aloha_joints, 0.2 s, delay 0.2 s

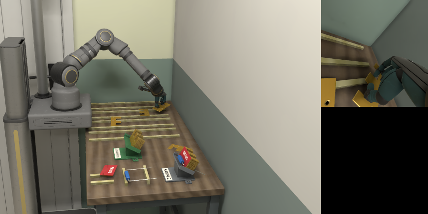R joints -37 52 -42 99 -76 -52 72, 548 137 882, 1 14 -99, 72 68 10, 10, tips 14 23 91, 15 54 92, 6 38 53. Torso joints 591. Base. Camera 157 -1789 1626, 19 92 -36, 98 -19 3
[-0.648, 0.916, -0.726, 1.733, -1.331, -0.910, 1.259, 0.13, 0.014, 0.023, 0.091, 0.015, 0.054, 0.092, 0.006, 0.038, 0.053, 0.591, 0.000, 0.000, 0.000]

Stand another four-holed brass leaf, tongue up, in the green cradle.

[-0.652, 0.900, -0.732, 1.760, -1.308, -0.889, 1.244, 0.00, 0.014, 0.029, 0.088, 0.016, 0.046, 0.089, 0.006, 0.038, 0.053, 0.591, 0.000, 0.000, 0.000]
